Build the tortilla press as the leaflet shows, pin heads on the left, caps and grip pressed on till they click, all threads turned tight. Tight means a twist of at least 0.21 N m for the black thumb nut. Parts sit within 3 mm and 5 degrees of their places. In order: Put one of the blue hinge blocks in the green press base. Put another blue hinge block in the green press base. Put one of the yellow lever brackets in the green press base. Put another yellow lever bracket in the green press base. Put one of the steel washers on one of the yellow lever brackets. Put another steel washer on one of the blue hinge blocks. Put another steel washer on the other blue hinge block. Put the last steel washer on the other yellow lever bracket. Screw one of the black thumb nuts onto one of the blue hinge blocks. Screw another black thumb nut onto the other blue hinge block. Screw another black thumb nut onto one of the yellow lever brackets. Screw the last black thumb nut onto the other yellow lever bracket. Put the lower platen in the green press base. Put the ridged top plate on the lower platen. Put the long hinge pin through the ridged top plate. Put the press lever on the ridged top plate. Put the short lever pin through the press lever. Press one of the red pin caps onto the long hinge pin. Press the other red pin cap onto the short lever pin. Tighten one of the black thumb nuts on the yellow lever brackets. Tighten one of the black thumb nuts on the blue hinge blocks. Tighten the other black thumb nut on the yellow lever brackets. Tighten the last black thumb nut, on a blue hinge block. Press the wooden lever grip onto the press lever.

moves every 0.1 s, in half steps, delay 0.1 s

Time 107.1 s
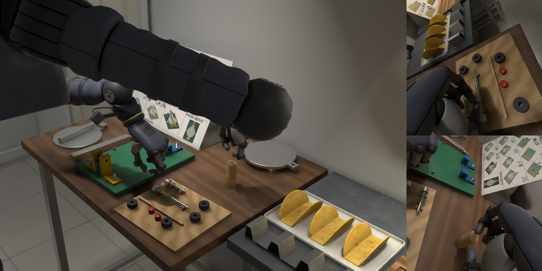C527 R521646497500600500455500589014t518526607i518567608m506544574r490540566l479539559e525572402 L466656495494600503411493546003t517467606i518442608m507456564r490458557l478459553e378615541

L429486601505456512500i501507497
L420496596502454513500r500499499l500499499
L414506590502454513500m500500499
L405518578502454513500i501507496r500500499
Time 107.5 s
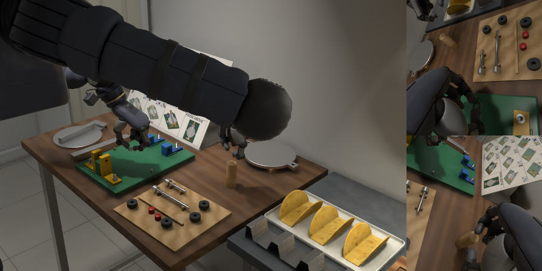C527 R521646497500600500455500589014t518526607i518567608m506544574r490540566l478539559e525572402 L451653517485599502402485514003t517467606i518442609m507455563r490457557l478459551e360608548

L401528565500456513500
L405538539499462510500
L416546513499470508500t500496498i501505497
L438542490501482504500t500497499i501503498m500500501r500500501l501501501
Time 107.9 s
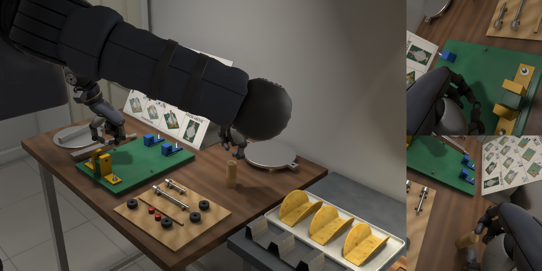C527 R521645497500600500455500589014t518526607i518567608m506544574r490540566l478539559e525572402 L430658531477597495404477483003t518467607i518442609m507455563r490457556l478458551e341598549

L459534483m500501502r500501502l501501502
L479518487m500501503
L493506496t500497498r500501502
hold
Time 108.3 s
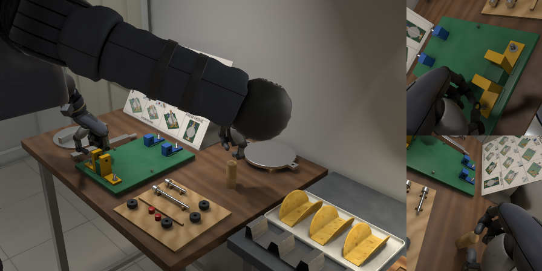C527 R521645497500600500455500589014t518526607i518567608m506544574r490540566l478539559e525572402 L420665529476597493406475475003t517467607i519442608m507456564r490458558l478459552e333595546

hold
L503504499502500501500
L504506499504500501500
L504506499505502504500
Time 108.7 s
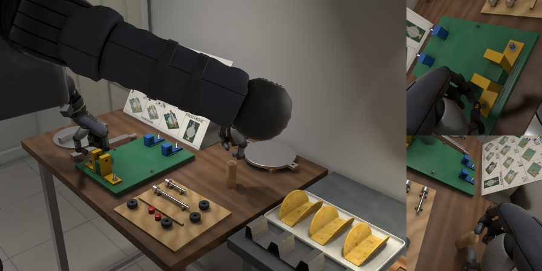C527 R521645497500600500455500589014t518526607i518567608m506544574r490540566l479539559e525572402 L421666529476597494407475475003t517467607i519442608m507456566r490458559l478459553e333596546

L503506499505502504500
Lm500500501l501501501
hold
hold
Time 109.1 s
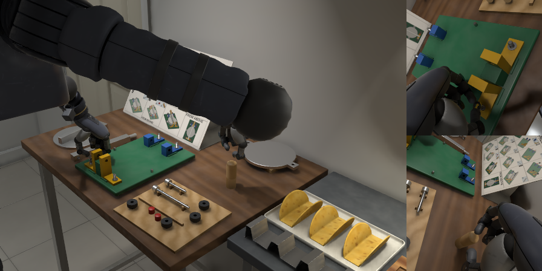C527 R521646497500600500455500589014t518526607i518567608m506544574r490540566l479539559e525572402 L421667529474596497407474475003t517467607i519442608m507456566r490458559l478459553e335598545

L498502499503500499500
L498506499
L498506499
L497504501
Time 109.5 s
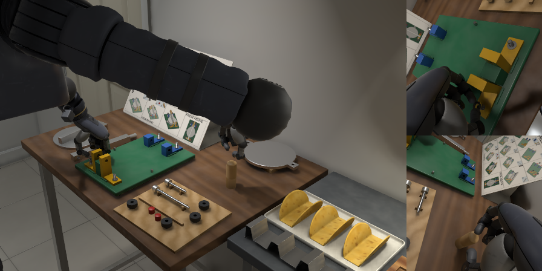C527 R521645497500600500455500589014t518526607i518567608m506544574r490540566l478539559e525572402 L421667529474597498407475475003t517467607i519442608m507456566r490458559l479460554e334598544

L498502499
L496502499
hold
L498500499
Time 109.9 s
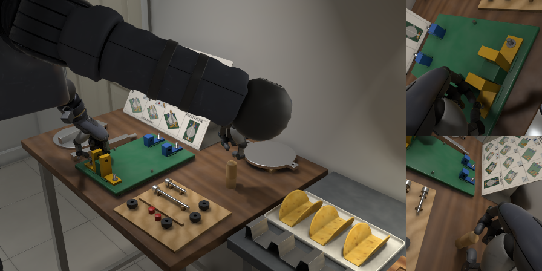C527 R521645497500600500455500589014t518526607i518567608m506544574r490540566l478539559e525572402 L420668529474597498407475475003t517467606i519442608m507456566r490458559l479460554e334598544

L498502499
L500504500
hold
hold
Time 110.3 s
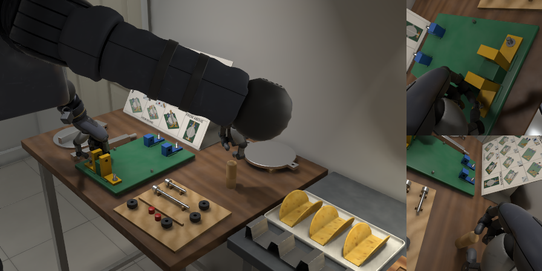C527 R521646497500600500455500589014t518526607i518567608m506544574r490540566l478539559e525572402 L420669529474597498407475475002t517466606i519442608m507456566r490458559l479460554e334598544

hold
L500502500501500490500
L498506499502500482500
L496508499504500476500
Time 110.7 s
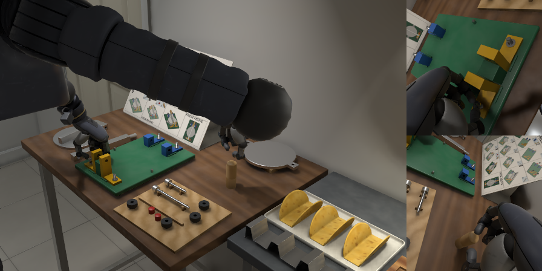C527 R521646497500600500455500589014t518526607i518567608m506544574r490540566l478539559e525572402 L421669529477597498406477475002t517466606i519442608m507456566r490458559l479460554e333597543

L496508501502500473500
L496508501502500475500
L498508499502500480500i500504498e476488484
L499506497502500488500e487494489
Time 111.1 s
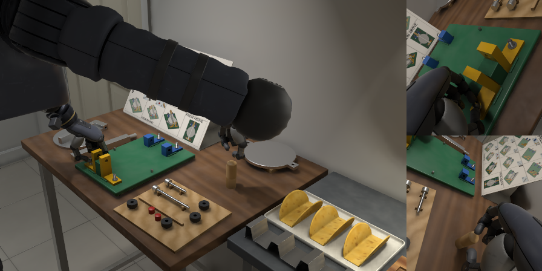C527 R521645497500600500455500589014t518526607i518567608m506544574r490540566l478539559e525572402 L420671529495600500404495474002t517466606i519442608m507456566r490458559l479460554e326593540

L498506499i501505497l500499500
L500504500i501504498
hold
hold
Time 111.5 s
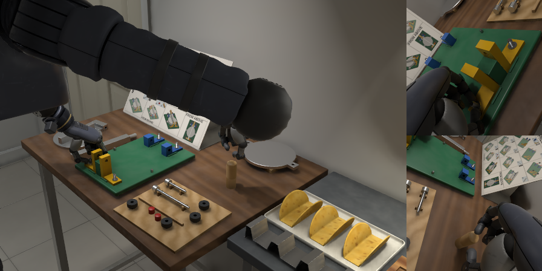C527 R521646497500600500455500589014t518526607i518567608m506544574r490540566l478539559e525572402 L421672529500600501403500474002t517466606i518442608m507456566r490458559l478459554e324593539

hold
Lt500499500i500502499
L500498500t500501500i500501500
Lt500502500i500498500
